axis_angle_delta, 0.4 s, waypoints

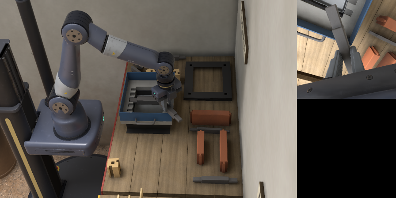R 482 1 185, 1 -1 -100, 77 63 0, 18. Base. Camera 642 -1259 1465, -13 71 -69, 99 11 -8

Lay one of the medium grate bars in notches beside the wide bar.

position: -6.2 10.0 0.0; rotation: 0.01 0.01 1.00 31.5; gripper: 0.0
base: 0.0 0.0 0.0
